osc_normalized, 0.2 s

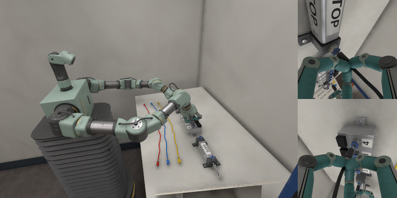R 737 -122 112, 42 28 -86, -77 61 -18, 1, tips 0 -11 133, 4 2 130, -6 8 134. L 743 120 89, 70 -44 -57, 68 64 34, 2, tips 0 11 133, 4 -2 128, -10 -6 133. Base. Camera 419 -860 718, 7 87 -49, 99 -13 -9

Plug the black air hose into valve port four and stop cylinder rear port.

[0.003, 0.008, -0.016, 0.000, 0.000, 0.000, 1.00, 0.000, 0.000, 0.000, 0.000, 0.000, 0.000, 0.000, 0.000, 0.000, 0.000, 0.000, 0.000, 0.000, 0.000, 0.000, 1.00, 0.000, 0.000, 0.000, 0.000, 0.000, 0.000, 0.000, 0.000, 0.000, 0.000, 0.000, 0.000]
